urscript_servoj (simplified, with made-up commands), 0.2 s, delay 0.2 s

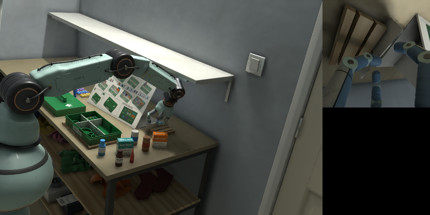R joints 2 64 48 31 60 -110, 683 85 55, 8 44 -89, -6 90 44, 43, tips 0 2 138, 37 22 147, -37 22 147. Torso joints 286. Base. Camera -380 -1092 779, 62 69 -38, 77 -63 14
servoj([0.0384, 1.1177, 0.8411, 0.5448, 1.0541, -1.9221])
rq_move(179)
set_thumb([0.000, 0.002, 0.138])
set_index([0.037, 0.022, 0.147])
set_middle([-0.037, 0.022, 0.147])
set_torso([0.286])
set_base([0.000, 0.000, 0.0000])

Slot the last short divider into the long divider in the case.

servoj([0.0350, 1.1622, 0.8174, 0.5465, 1.0348, -1.9486])
rq_move(177)
set_thumb([0.000, 0.003, 0.137])
set_middle([-0.037, 0.022, 0.146])
set_base([0.000, 0.000, 0.0002])
